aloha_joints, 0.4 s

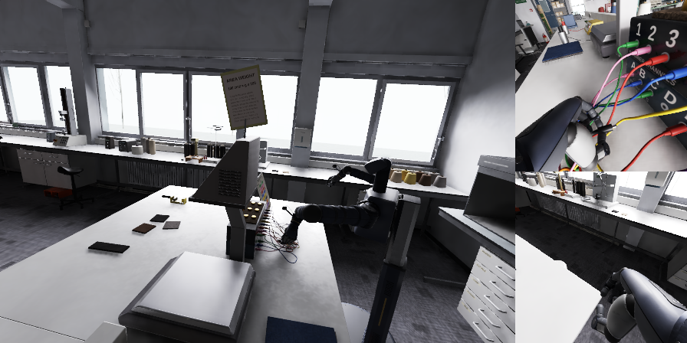R joints 135 88 -113 130 -107 84 -78, 459 -360 222, 30 37 -88, 64 -76 -10, 7, tips 17 32 106, 18 63 108, 6 43 74, -10 40 66, -22 39 60. L joints 105 55 -124 118 -115 102 11, 468 376 30, 42 15 -89, 47 -88 7, 2, tips 17 -34 107, 19 -56 108, 7 -45 64, -10 -43 56, -22 -42 51. Torso joints 719. Base. Camera -54 1428 761, 55 -79 -25, -81 -59 7
[1.825, 0.965, -2.168, 2.063, -2.007, 1.772, 0.200, 0.02, 0.017, -0.034, 0.107, 0.019, -0.056, 0.108, 0.007, -0.045, 0.064, -0.010, -0.043, 0.056, -0.022, -0.042, 0.051, 2.365, 1.534, -1.967, 2.270, -1.874, 1.459, -1.365, 0.07, 0.017, 0.032, 0.106, 0.018, 0.063, 0.108, 0.006, 0.043, 0.074, -0.010, 0.040, 0.066, -0.022, 0.039, 0.060, 0.719, 0.000, 0.000, 0.000]

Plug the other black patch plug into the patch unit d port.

[1.842, 1.014, -2.178, 2.092, -2.026, 1.777, 0.178, 0.00, 0.018, -0.040, 0.104, 0.020, -0.051, 0.105, 0.007, -0.045, 0.064, -0.010, -0.043, 0.056, -0.022, -0.042, 0.051, 2.365, 1.534, -1.967, 2.270, -1.874, 1.459, -1.365, 0.07, 0.017, 0.032, 0.106, 0.018, 0.062, 0.108, 0.006, 0.043, 0.074, -0.010, 0.040, 0.065, -0.021, 0.039, 0.060, 0.719, 0.000, 0.000, 0.000]
